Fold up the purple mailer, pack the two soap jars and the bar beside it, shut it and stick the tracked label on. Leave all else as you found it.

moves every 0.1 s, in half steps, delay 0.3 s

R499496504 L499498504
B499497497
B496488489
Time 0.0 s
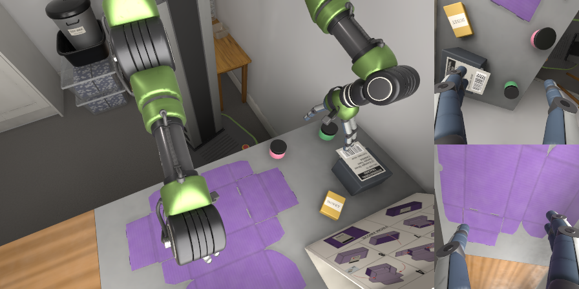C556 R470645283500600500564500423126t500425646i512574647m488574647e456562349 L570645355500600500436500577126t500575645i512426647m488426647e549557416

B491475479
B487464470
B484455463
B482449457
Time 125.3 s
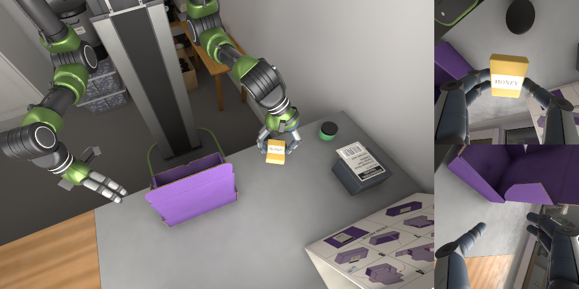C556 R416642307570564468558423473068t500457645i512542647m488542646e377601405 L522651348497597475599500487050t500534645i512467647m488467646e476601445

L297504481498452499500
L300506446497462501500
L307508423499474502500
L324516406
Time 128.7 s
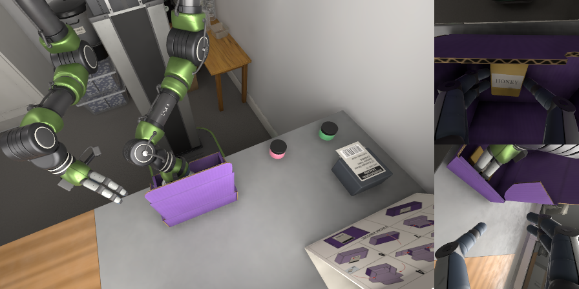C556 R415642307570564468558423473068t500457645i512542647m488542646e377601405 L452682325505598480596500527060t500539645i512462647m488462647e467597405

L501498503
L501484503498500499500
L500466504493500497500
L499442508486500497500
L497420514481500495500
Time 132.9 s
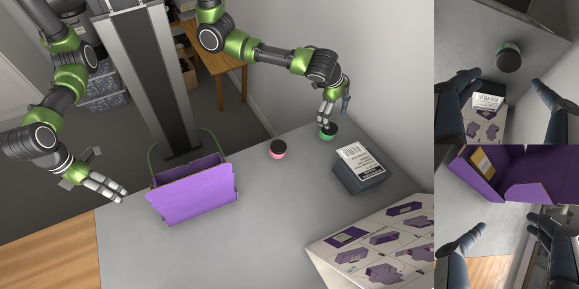C556 R416642307570564468558423473068t500457645i512542647m488542646e377601405 L588665382518595474582500558084t500551645i512450647m488450647e489602427

L499546502510500506500
L500530500
L497516501504500501500
hold
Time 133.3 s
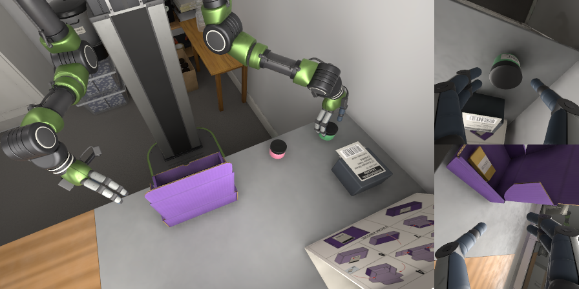C556 R416642307570564468558423473068t500457645i512542647m488542646e377601405 L589676382513597481582500557084t500551645i512450647m488450647e495601424

hold
Lt500494500i500505500m500505500
hold
Lt500494500i500505500m500505500
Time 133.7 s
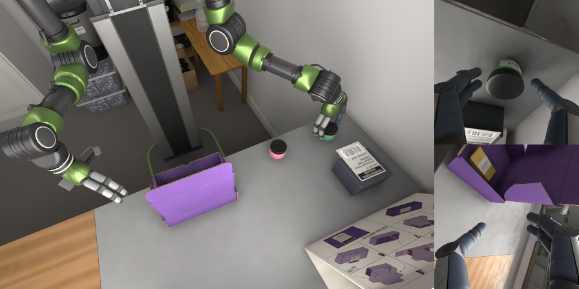C556 R416642307570564468558423473068t500457645i512542647m488542646e377601405 L589679382512598483582500557084t500551645i512450647m488450647e496600424

Lt500494500i500505500m500505500
Lt500495500i500505500m500505500
Lt500495500i500505500m500505500
Lt500495500i500505500m500505500
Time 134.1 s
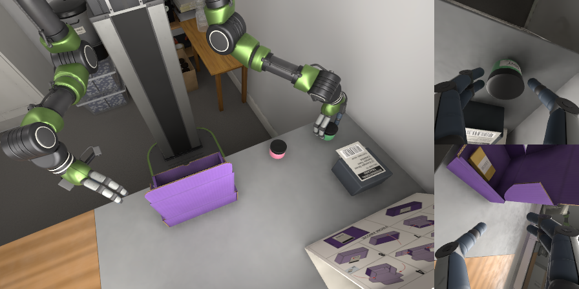C556 R416642307570564468558423473068t500457645i512542647m488542646e377601405 L589679382512598483582500557071t500544645i512456647m488455647e496600424

Lt500495500i500505500m500505500
Lt500495500i500505500m500505500
Lt500495500i500505500m500505500
Lt500495500i500505500m500505500
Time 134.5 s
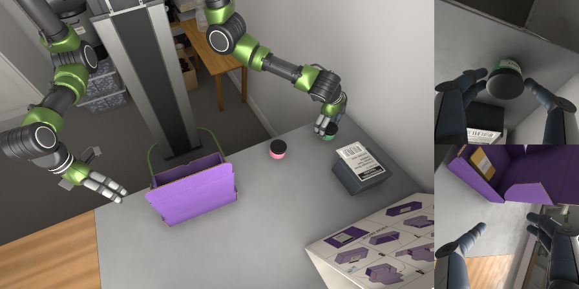C556 R416642307570564468558423473068t500457645i512542647m488542646e377601405 L589679382512598483582500557059t500538645i512461647m488461647e496600424

Lt500501500i500505500m500499500
Lt500496500i500503500m500503500
Lt500489498i500507499m500508499
Lt500483496i500510498m500512498
Li500512498m500512498
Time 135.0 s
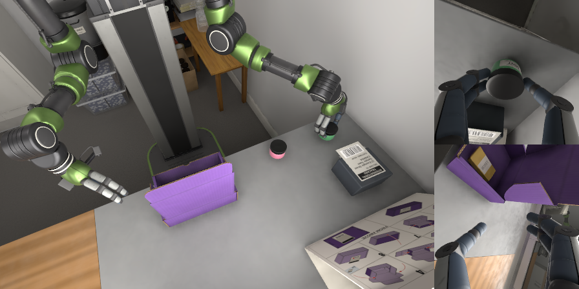C556 R416642307570564468558423473068t500457645i512542647m488542646e377601405 L589679382512598483582500557054t500535645i512465647m488464647e496600424

Lt500484496i500513497m500514497
Lt500485497
Lm500514498
hold
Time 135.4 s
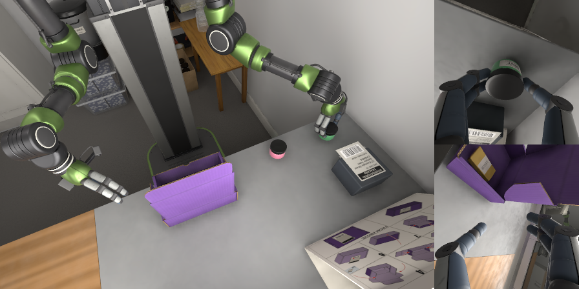C556 R416642307570564468558423473068t500457645i512542647m488542646e377601405 L589679382512598483582500557051t500533645i512466647m488464647e496600424

hold
hold
hold
L498498499
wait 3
L497486501498500499500
L497470501494500498500
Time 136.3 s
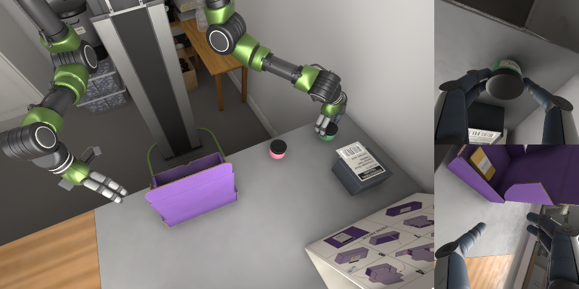C556 R416642307570564468558423473068t500457645i512542647m488542646e377601405 L589679382512598483582500557051t500533645i512466647m488464647e496600423

L495444502
L489420500
L474398496
L454386491
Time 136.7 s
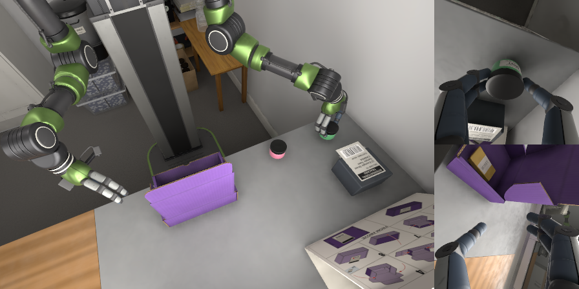C556 R416642307570564468558423473068t500457645i512542647m488542646e377601405 L588675382513597481582500557051t500533645i512466647m488464647e494601425

L425388484500508500500
L395396476500514500500
L365416471498522499500
L342436464498526499500
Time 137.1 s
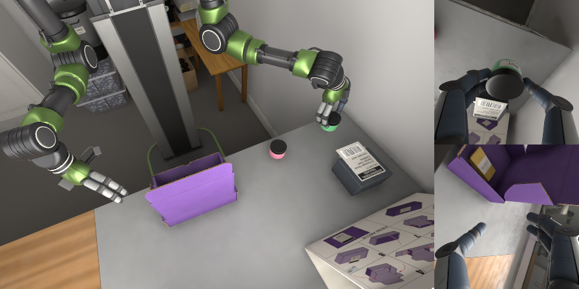C556 R416642307570564468558423473068t500457645i512542647m488542646e377601405 L584660381513597481582500557051t500533645i512466647m488464647e490601427

L324460461498530499500
L313476457497532501500
L305490454497534501500
L302496453497534501500
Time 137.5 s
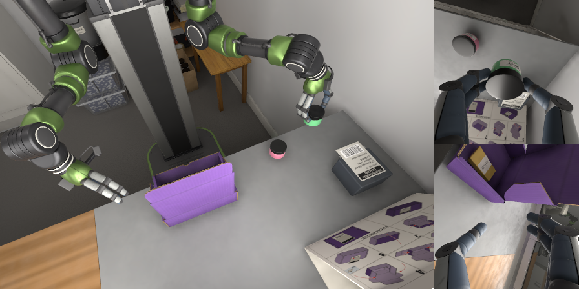C556 R416642307570564468558423473068t500457645i512542647m488542646e377601405 L558646375512597479589499545051t500533645i512466647m488464647e474602438

L297500447497534501500
L296502444497534501500
L299504439497534501500
L303504434497534501500
